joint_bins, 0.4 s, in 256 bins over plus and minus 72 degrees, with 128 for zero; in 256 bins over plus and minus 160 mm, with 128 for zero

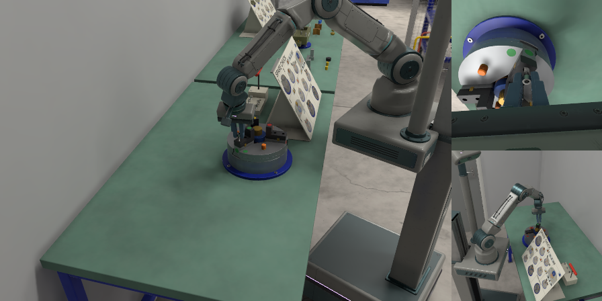R joints -51 48 18 79 -29 68 -37, 373 477 989, 13 -27 -95, 90 44 0, 12. Torso joints 595. Base. Camera -357 1365 1679, 56 -62 -55, -76 -65 -4

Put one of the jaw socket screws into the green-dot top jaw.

128 129 128 128 128 127 128 0 128 128 128 128
